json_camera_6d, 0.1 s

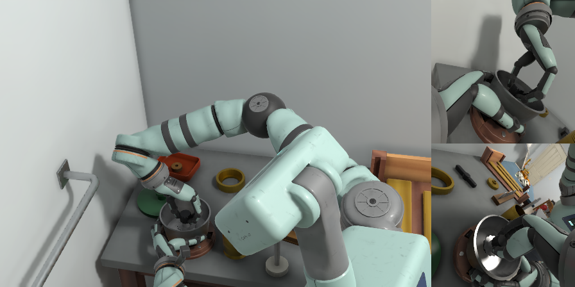R -68 161 1417, 5 79 62, 95 14 -27, 20, tips 12 23 104, 18 56 105, 3 55 105. L -71 190 1421, 57 -39 72, 82 32 -48, 81, tips 12 12 102, 18 -100 98, 3 -97 101. Base. Camera 1072, -5 -78 -62
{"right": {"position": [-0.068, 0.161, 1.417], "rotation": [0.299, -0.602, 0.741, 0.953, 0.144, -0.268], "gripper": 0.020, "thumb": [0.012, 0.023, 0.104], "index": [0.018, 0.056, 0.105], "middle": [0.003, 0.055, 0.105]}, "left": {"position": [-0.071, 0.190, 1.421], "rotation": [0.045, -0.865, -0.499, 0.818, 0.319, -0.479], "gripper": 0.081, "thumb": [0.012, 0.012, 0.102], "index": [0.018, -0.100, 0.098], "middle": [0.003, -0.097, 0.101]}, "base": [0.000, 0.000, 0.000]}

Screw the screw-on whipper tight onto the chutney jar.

{"right": {"position": [-0.067, 0.162, 1.417], "rotation": [0.706, -0.461, 0.538, 0.707, 0.410, -0.576], "gripper": 0.005, "thumb": [0.014, 0.035, 0.101], "index": [0.017, 0.049, 0.103], "middle": [0.004, 0.052, 0.103]}, "left": {"position": [-0.070, 0.189, 1.421], "rotation": [0.045, -0.865, -0.500, 0.818, 0.319, -0.479], "gripper": 0.081, "thumb": [0.013, 0.008, 0.103], "index": [0.018, -0.097, 0.099], "middle": [0.003, -0.095, 0.102]}, "base": [0.000, 0.000, 0.000]}
